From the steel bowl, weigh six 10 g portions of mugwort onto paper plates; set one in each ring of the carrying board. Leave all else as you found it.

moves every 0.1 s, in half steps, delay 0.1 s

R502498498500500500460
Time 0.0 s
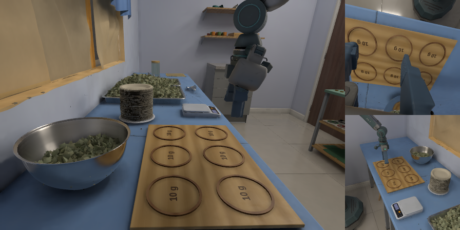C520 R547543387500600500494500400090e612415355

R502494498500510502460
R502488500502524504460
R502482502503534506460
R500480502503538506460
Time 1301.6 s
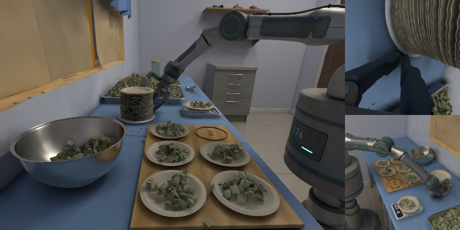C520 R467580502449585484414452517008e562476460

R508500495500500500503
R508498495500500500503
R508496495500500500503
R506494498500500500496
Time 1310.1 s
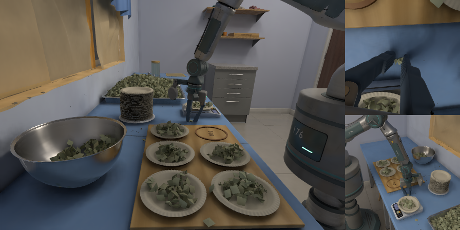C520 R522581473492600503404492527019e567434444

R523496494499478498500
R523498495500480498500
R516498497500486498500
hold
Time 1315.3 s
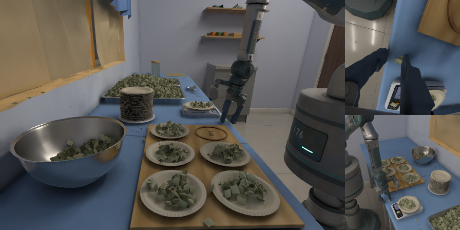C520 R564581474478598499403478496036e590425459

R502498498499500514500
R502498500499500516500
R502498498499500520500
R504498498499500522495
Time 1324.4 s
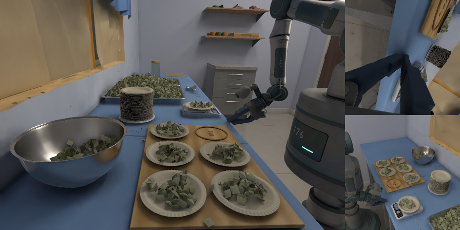C520 R570581474418558497442418497002e622450488

R500498498500500500495
hold
hold
hold
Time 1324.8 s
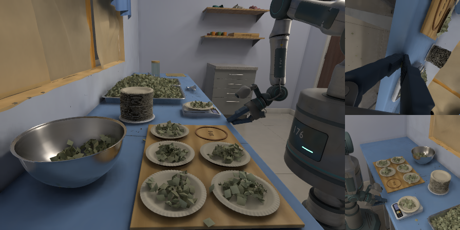C520 R570581474418558496442418497002e622450488

R502496498
R502492498
R502486498
R502482498
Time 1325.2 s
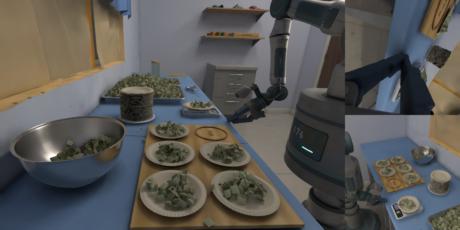C520 R570581474418558497442418497000e622450487

R500482498
R488480498
R476476497
R470474497
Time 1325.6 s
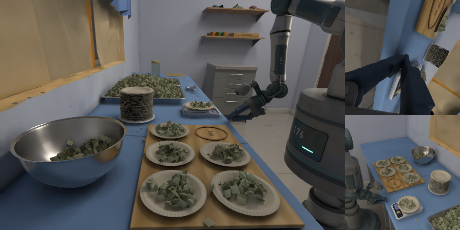C520 R569577474419558497442418497000e621446486

R472476497
R482484497
hold
hold
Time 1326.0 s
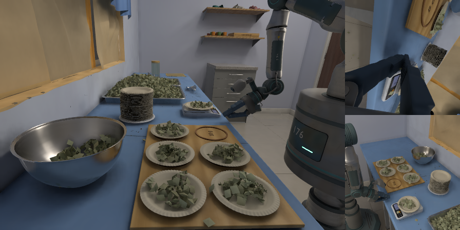C520 R564574474419558496442419497000e616442483

hold
hold
R498472502
R494448510500500498500
R489448534500500490500
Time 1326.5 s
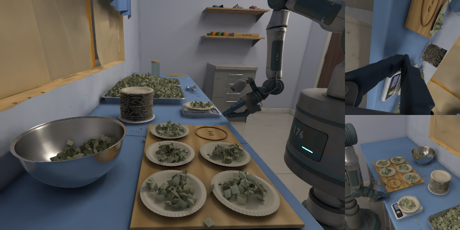C520 R564573474419558496442418497000e616441482

R488468558501500482500
R487482576501500478500
R491488580501500478500
R491494576501500476500
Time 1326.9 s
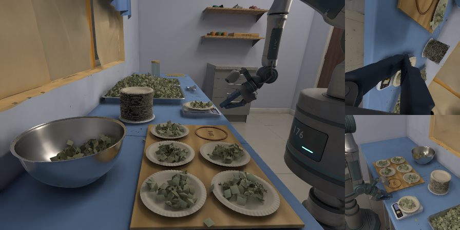C520 R561565484425566497434425497000e614429475

R491500570501500476500
R490506564501500474500
R488510558501500474500
R484508539503500478500
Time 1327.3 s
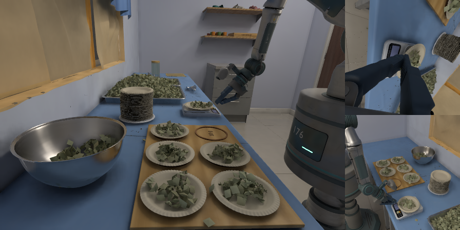C520 R559566499437577497423437497000e611426472

R479504519503500484500
R476500503503500488500
R474498499502500492500
R476498497500500492500
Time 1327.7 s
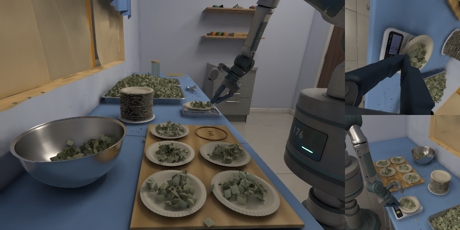C520 R555567505447585498415447496000e606426470

R476498499500500494500
R476496499500500494500
R474496499500500494500
R474496499500500494500
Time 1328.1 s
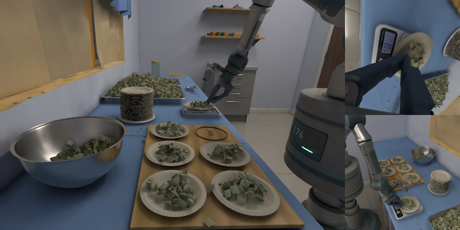C520 R549567505451587498413451496000e602426468

R474496501500500494500
R474496503500500492500
R472494507500500492500
R468494509500500492500
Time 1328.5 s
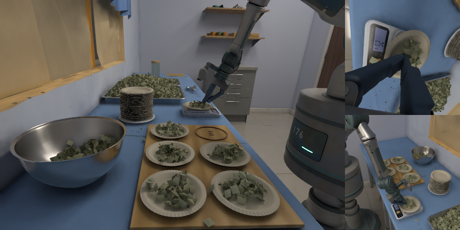C520 R544567505456590498411456496000e597427466

R470494509500500494512
R476492503
R486490499502500500524
R490484500502500500500
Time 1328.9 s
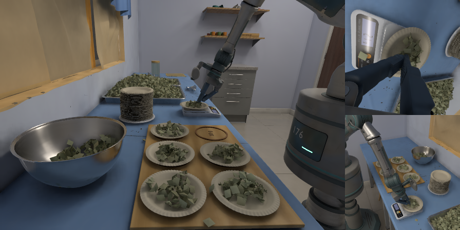C520 R537566507460592498409460496000e593428464

R490482498500500500520
R488482497
R490486498
hold
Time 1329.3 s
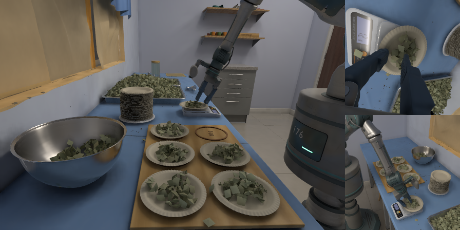C520 R535564507460592498409460496034e593427463

R500494498
hold
hold
hold
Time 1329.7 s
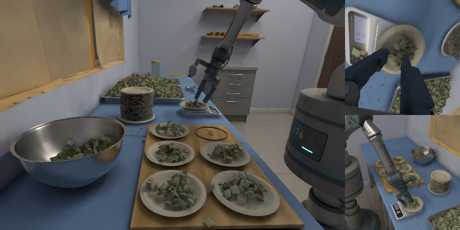C520 R534563507460592498409460496034e592426462

hold
hold
R520484499500500502497
R538472500500500504494
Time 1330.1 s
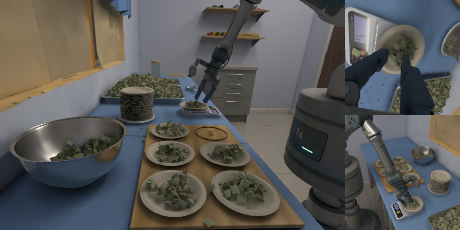C520 R534563507460592498409460496034e592426462

R556474498501500512500
R562490495501500520497
R566504493499500526500
R566508493499500530500
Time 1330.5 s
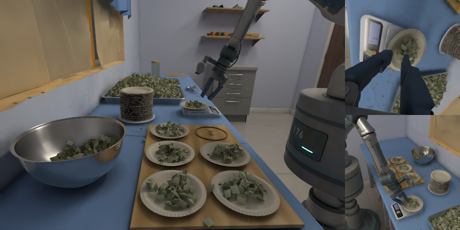C520 R543559506453588498412453496025e600422463

R566510491499500530500
R567510489499500530495
R567510487499500532500
R563510484499500530500
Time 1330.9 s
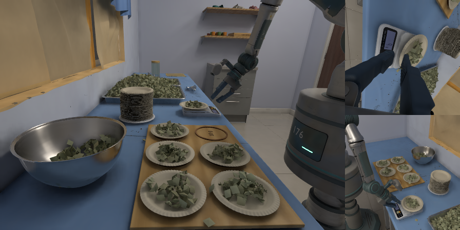C520 R556561505436577497423436496020e612425471

R540504490501500520500
R516500493
hold
hold
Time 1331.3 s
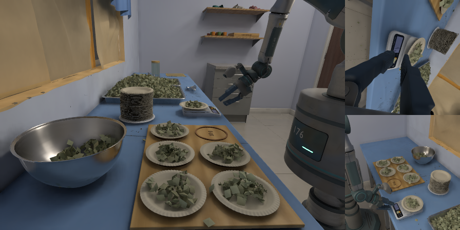C520 R565563503426567497433426496020e620430477

hold
hold
R479494519499498486500
R454492542499498470503
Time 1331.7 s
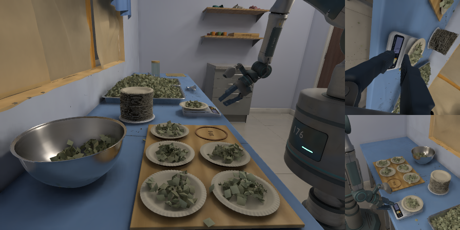C520 R565563503426567497433426496020e620430477

R438490555502498460500
R439492555502498460504
R441494555502500460500
R441496555502500460500
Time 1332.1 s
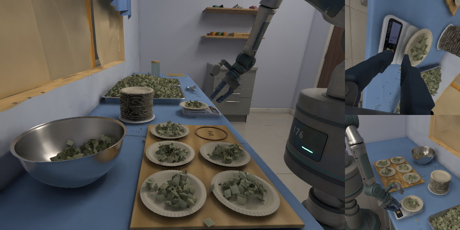C520 R554562513443582496418443495024e609427471

R439500551504500460500
R439504550504500460503
R439510548502500460500
R441516548504500462500
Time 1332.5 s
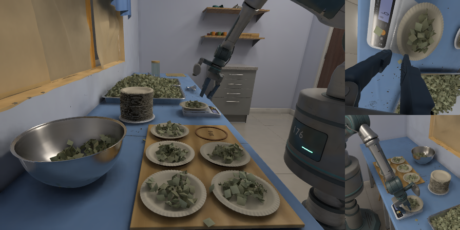C520 R541563524468595497406467494027e596432469

R449530543504500466500
R460546531504500472500
R479558519503500484500
R494558506502500494500
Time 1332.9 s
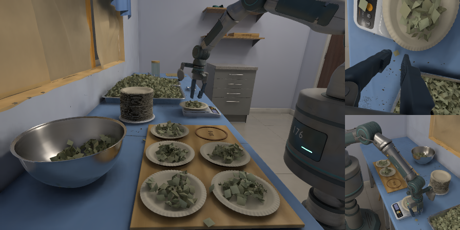C520 R530568533491600499401491493027e583449471

R502538498
R502514496
hold
hold
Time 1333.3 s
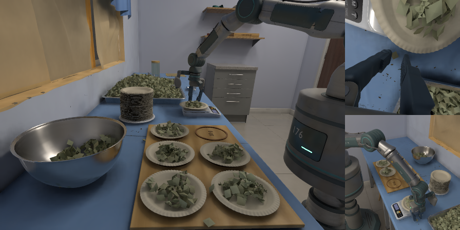C520 R529577533494600500400494493027e581457472

hold
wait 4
R502504498
R502512498
R502518498
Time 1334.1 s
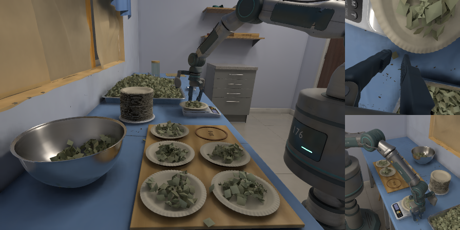C520 R529577533493600500400493493027e581457472

R502516498
R508510499
R514500499500500500500
R518496499
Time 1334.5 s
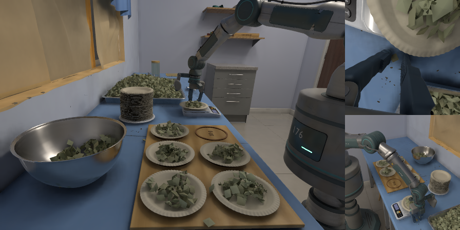C520 R529581533494600500400494493027e580460473

R520496499
R526498500500500498500
R534496500
R538496500
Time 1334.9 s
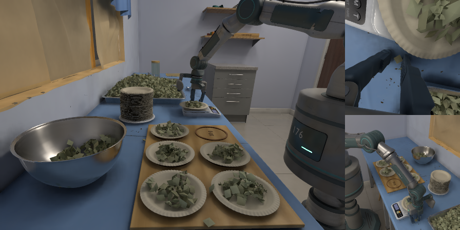C520 R533581534494600500400494493027e582458473

R538496500
R536496500
R538498500
R538498500
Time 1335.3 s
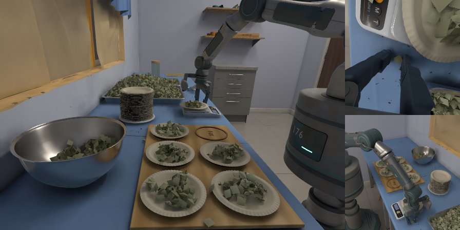C520 R540581534494600500400494493027e585455474

R538496500
R540496501
R544496501500502500500
R546496501
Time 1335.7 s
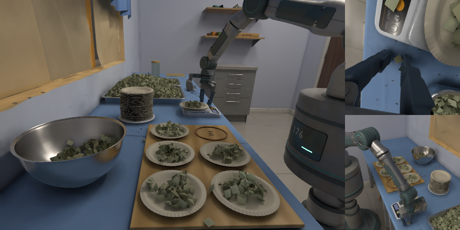C520 R547581535494600500400494493027e589452476

R546496501500502500500
R546496501500502500500
R542498500500502500500
R528498499500502500500
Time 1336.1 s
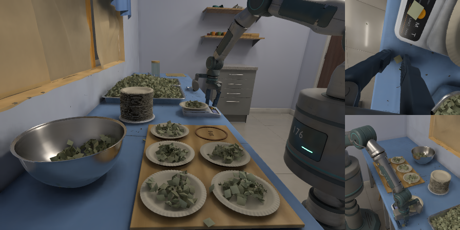C520 R556581535494600500400494494027e593449477

hold
hold
hold
R502496498
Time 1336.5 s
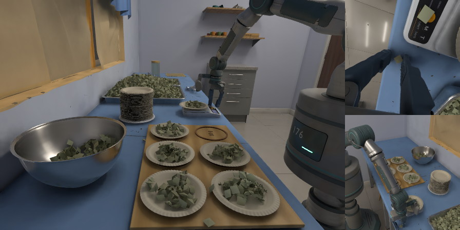C520 R560581536494600500400494495027e595448478

hold
hold
R506496498500500502506
R510496498500500502509
R512496499500500506500
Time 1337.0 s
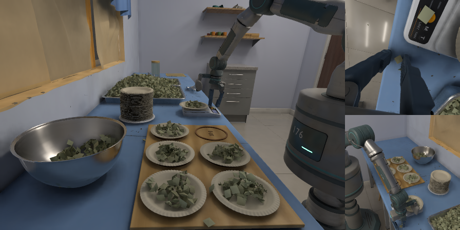C520 R560581535494600500400494495027e595448478

R508496498500500508500
R504496498499500514500
R500498498499500518500
R500498498499500522500
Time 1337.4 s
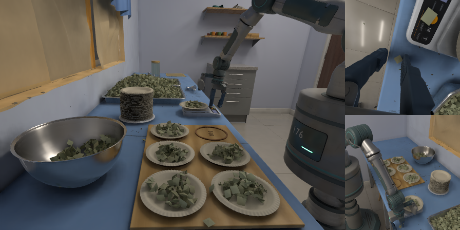C520 R561581536487599499401487495036e598447478

R500498498499500524500
R502496500499500524500
R502496498499500522500
R502496498499500522500
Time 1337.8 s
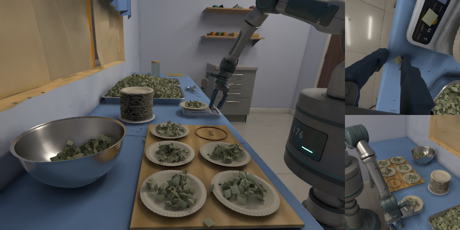C520 R561581536472596498404472495036e603446480

R502496498499500522495
R506498498499500524500
R510498500501500524489
R514498499501500526500
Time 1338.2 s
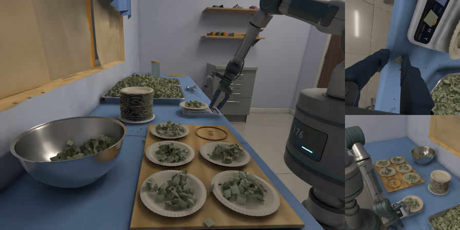C520 R562581536458591498410458496030e608446482

R510494498499500526497
R510496498499500528500
R508496498499500530500
R506498498499500528500
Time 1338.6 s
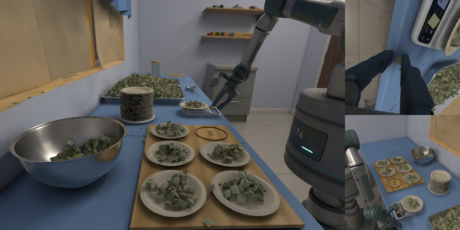C520 R564581536442581497419442496024e615449486

R504496500499500528500
R502496500499500528500
R506498498499500528496
R508496498499500524500
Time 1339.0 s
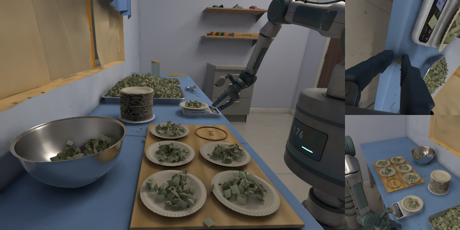C520 R564581536428569496431428497024e621455489

R510496498501502520495
R506496498501502516500
R506498498499500512500
R504498498
